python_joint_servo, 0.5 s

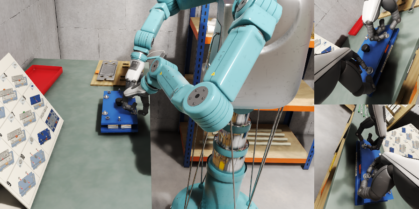R joints 75 23 -104 97 60 -35 13, 410 23 61, 0 0 -100, 32 95 0, 12, tips 17 28 107, 17 67 108, 6 44 74. L joints 35 51 -67 126 17 -66 56, 385 160 61, 0 0 -100, -95 32 0, 12, tips 17 -28 107, 17 -67 108, 7 -44 74. Torso joints 376. Base. Camera 233 1105 635, 7 -87 -49, -99 -11 5
right.servo_j([1.310, 0.403, -1.815, 1.693, 1.048, -0.612, 0.233])
right.gripper.move(0.012)
right.move_thumb(0.017, 0.028, 0.107)
right.move_index(0.017, 0.067, 0.108)
right.move_middle(0.006, 0.044, 0.074)
left.servo_j([0.609, 0.884, -1.164, 2.198, 0.290, -1.156, 0.975])
left.gripper.move(0.012)
left.move_thumb(0.017, -0.028, 0.107)
left.move_index(0.017, -0.067, 0.108)
left.move_middle(0.007, -0.044, 0.074)
torso.move(0.376)
base.move(0.000, 0.000, 0.000)

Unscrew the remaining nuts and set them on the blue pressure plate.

right.servo_j([1.320, 0.355, -1.809, 1.609, 1.126, -0.603, 0.164])
right.gripper.move(0.011)
right.move_index(0.017, 0.066, 0.108)
left.servo_j([0.631, 0.827, -1.163, 2.163, 0.301, -1.185, 0.962])
left.gripper.move(0.011)
left.move_thumb(0.018, -0.028, 0.106)
left.move_index(0.017, -0.065, 0.107)
torso.move(0.375)
